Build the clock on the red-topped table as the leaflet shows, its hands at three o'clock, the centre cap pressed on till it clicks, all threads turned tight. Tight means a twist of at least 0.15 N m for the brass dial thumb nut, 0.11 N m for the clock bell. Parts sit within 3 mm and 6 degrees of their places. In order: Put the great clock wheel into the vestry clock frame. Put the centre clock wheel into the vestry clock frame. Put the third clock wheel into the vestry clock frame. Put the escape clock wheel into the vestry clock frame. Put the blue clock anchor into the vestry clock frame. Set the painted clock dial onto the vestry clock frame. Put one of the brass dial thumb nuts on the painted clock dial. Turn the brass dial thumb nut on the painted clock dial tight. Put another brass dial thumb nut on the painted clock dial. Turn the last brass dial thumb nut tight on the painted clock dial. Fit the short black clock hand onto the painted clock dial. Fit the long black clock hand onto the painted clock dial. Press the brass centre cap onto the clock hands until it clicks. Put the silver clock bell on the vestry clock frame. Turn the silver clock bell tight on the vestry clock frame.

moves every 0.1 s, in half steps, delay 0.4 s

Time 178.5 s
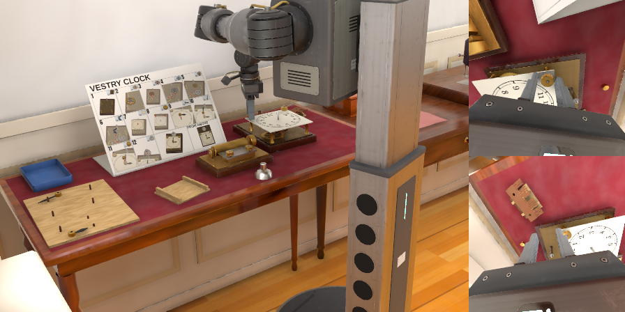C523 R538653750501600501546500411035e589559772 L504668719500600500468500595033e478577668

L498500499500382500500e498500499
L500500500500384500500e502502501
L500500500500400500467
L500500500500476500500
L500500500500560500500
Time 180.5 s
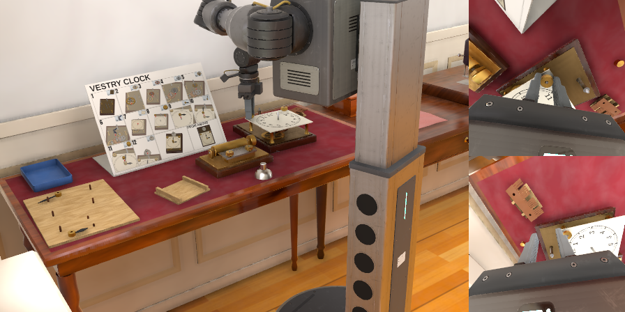C523 R538653751501600500546500411035e589559772 L503668719500600500549500587024e480571669

L502498494499616502500e500500503
L502498494499618502500e503496500
L501498496500616500500e499498502
L500498494499616502500e500500503
L500498494499616502500e502498501
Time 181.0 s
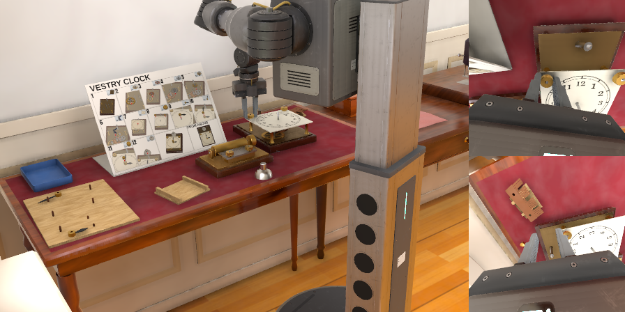C523 R539654751501600500546500411035e589560772 L503668719500600500599500513024e480571669

L500498494499616502500e502496501
L498498496499616502500e502500501
L498498496500616500500
L498498496500600500510e503486500
L500498497499526502509
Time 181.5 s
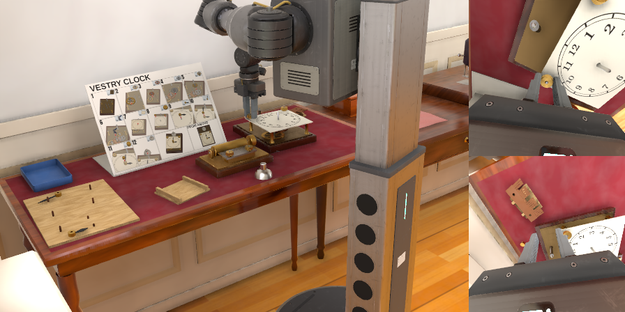C523 R538653751501600500546500411035e589559772 L504668719500600500552500415024e480571669

L498498499499440502500
L499498502500394500500
L498500499500384500500
L498500499500384500500
L500500500500382500500
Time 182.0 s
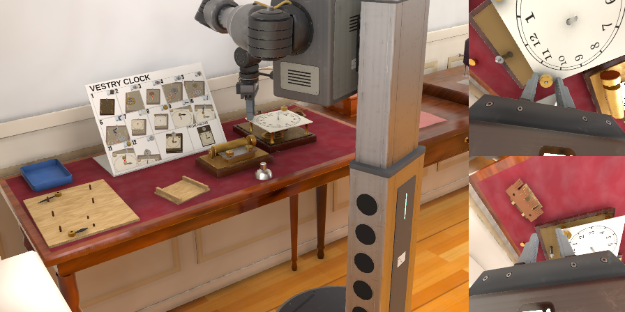C523 R539653751501600501546500411035e589559772 L504668719500600500486500401034e481569669

L500500500500382500500e497514497
L500500500502382501500e500502503
L500500500502384501500e500496503
L501500498500384500500e502494501
L501500498500384500500
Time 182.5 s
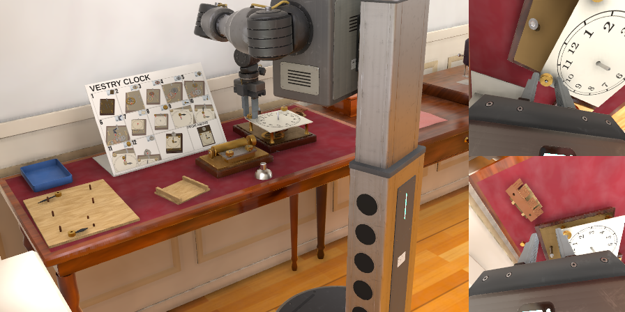C523 R538653750501600501546500411035e589559772 L504668719500600500582500443033e478577668

L500500500500384500500e500502497
L498500499500384500500e500498500
L498498499500382500500e500496503
L501500498500384500500e502500501
L500500500500382500500e503498503
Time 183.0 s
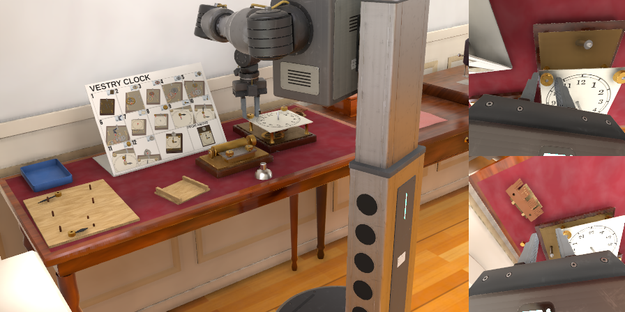C523 R538653751501600501546500411035e589559772 L504668719500600500591500542033e478578668

L500500500500382500500e500500497
L500500500500382500500e502504501
L501500498500384500500e502500501
L500498500500384500500e501492498
L500498500500384500500
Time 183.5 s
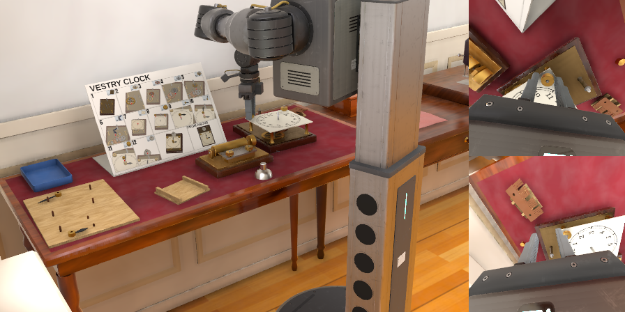C523 R538653751501600501546500411035e589559772 L504668719500600500510500600033e479577668

L500500500500384500500e500500497
L500502497500382500500e498498499
L498500499500382500500e498494499
L501500498500384500500e498502496
L500498500500392500500
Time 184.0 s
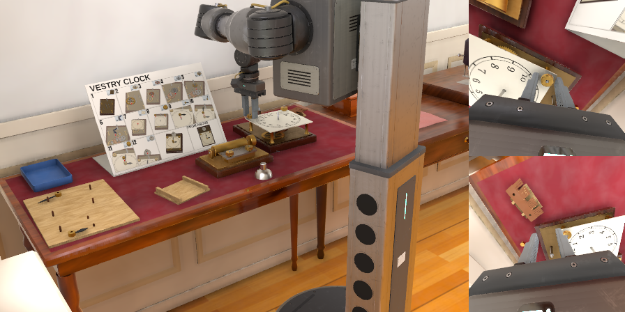C523 R538653750501600501546500411035e589559772 L504668719500600500419500559033e479578668

L500500500500428500500
hold
hold
L500498500500500500500
hold
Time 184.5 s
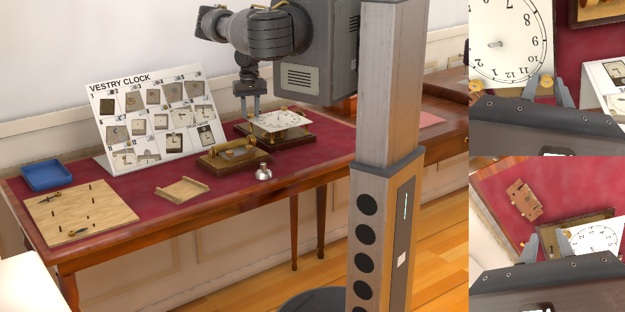C523 R539653750501600501546500411035e589560772 L504668719500600500406500465033e478579668

hold
L500500500500544500467e503486503
L500500500500588500500
L500500500500610500500
L501500498500612500500e506470502
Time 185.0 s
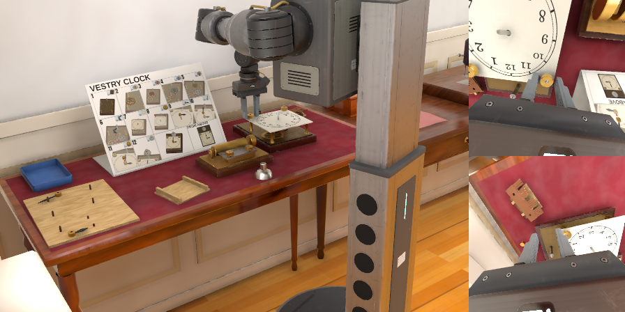C523 R538653751501600501546500411035e589560772 L504668719500600500409500460033e478579668

L501500498500612500500
L501500498500612500500
L501500498500610500500e500492503
L501500498500612500500e499500502
L501500498500612500500e499502502
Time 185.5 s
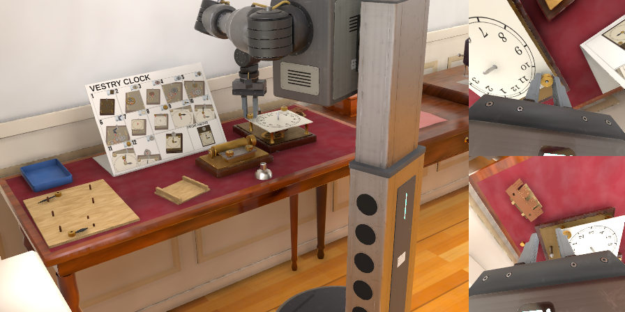C523 R538653750501600501546500411035e589559772 L503668719500600500407500537023e479574669

L501500498500612500500e499502502
L503500497500610500500e497504500
L503500497500612500500e498500499
L503500497500612500500e499500502
L503500497500612500500e499504502
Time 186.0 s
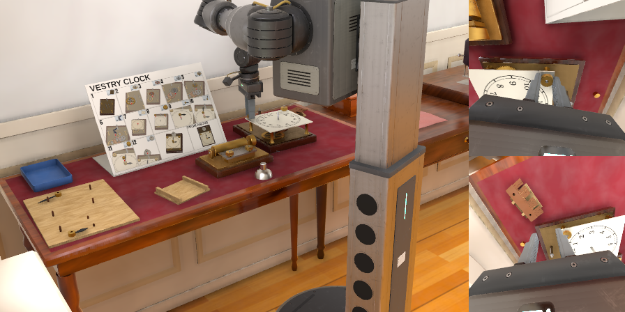C523 R538653751501600501546500411035e589559772 L503668719500600500490500599023e480571669

L503500497500612500500
L503500497499612502500e506498502
L503500497499612502500e502506501
L503500497500612500500e496506499
L501500496498610499500e499502502
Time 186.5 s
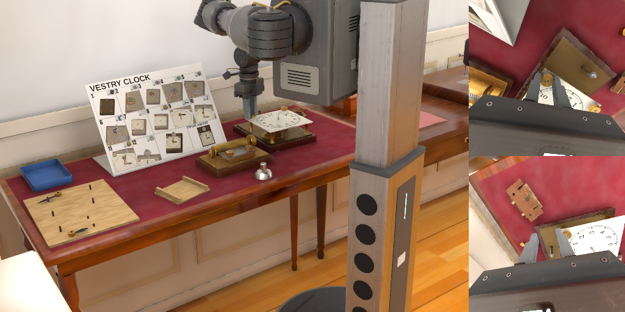C523 R538653751501600501546500411035e589559772 L503668719500600500571500570023e480571669

L501500496500612500500e499498502
L501500496500610500500e497502500
L501500496499612502500e502502501
L501500498500500500500e501500498
hold
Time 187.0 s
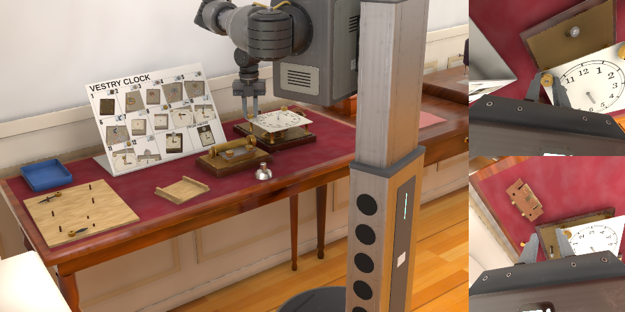C523 R538653751501600501546500411035e589559772 L504668719500600501595500469023e480571669

hold
hold
hold
L500500497500500500500
L500500497500512500500
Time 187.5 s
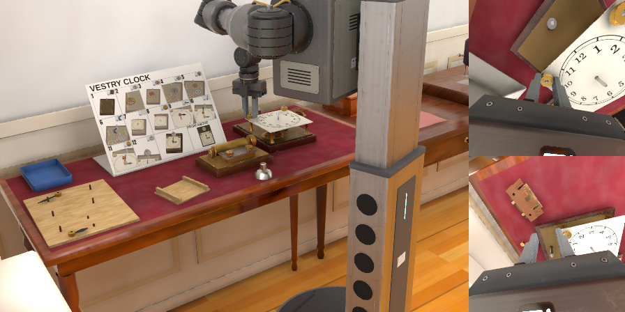C523 R538653750501600501546500411035e588559772 L504668719500600501586500450023e480571669

L500500497500526500500e497502500
L500500497500534500500
L500500497500536500500e499500502
L498500499500536500500
L500500500500534500500e500504503
L500500500500522500500
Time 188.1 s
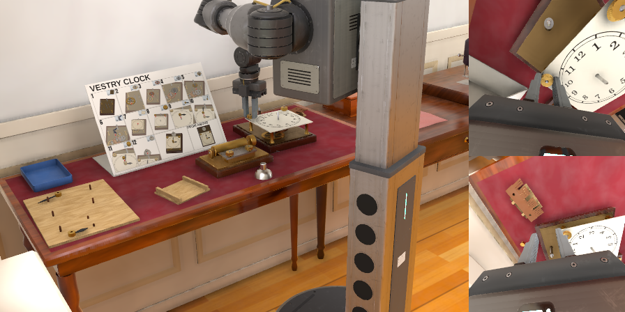C523 R538653751501600501546500411035e589559772 L504668719500600501580500440023e480570669

L500500500500510500500
hold
hold
hold
L498498499500502500512
